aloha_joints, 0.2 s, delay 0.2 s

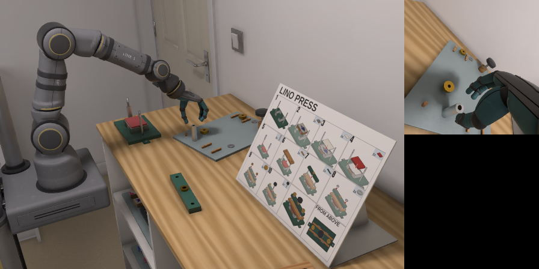R joints 8 7 12 117 -20 20 25, 510 24 1036, 0 0 -100, 100 -9 0, 38, tips 12 14 104, 20 65 106, 5 64 105. Torso joints 593. Base. Camera -3 -1289 1652, 34 83 -43, 91 -41 -7
[0.145, 0.130, 0.218, 2.036, -0.353, 0.357, 0.442, 0.47, 0.012, 0.014, 0.104, 0.020, 0.065, 0.106, 0.005, 0.064, 0.105, 0.593, 0.000, 0.000, 0.000]

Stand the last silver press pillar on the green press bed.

[0.183, 0.169, 0.260, 2.062, -0.469, 0.303, 0.553, 0.42, 0.013, 0.016, 0.104, 0.020, 0.063, 0.105, 0.005, 0.062, 0.105, 0.593, 0.000, 0.000, 0.000]
